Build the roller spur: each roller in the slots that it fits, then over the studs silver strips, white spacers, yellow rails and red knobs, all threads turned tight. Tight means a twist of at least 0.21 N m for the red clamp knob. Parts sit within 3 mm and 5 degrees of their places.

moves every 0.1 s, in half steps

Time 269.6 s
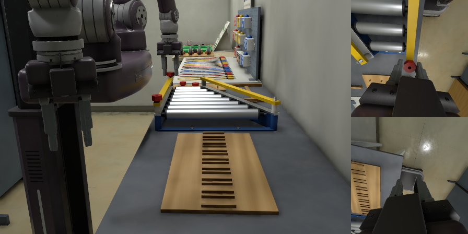C516 R457546375500600499405500468040e454430412 L493556596500600501402500521037e478437568

L500498500500492500500
L500498500500462500500
L500500498500432500500
L500500498500410500500
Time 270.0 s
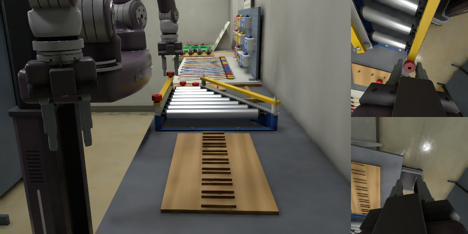C516 R457546375500600499405500468040e454430412 L492556596500600501400500495037e478437568

L500500500500396500500
L500498500500390500500
L500498500500390500500
L500500500500390500500
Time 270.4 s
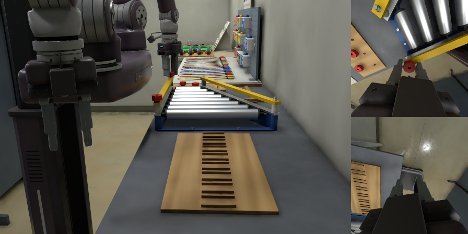C516 R457546375500600499405500468040e454430412 L492556596500600501442501418037e478437568

L500500500500390500500
L502500500500390500500
L502498500500390500500
L500498500500390500500
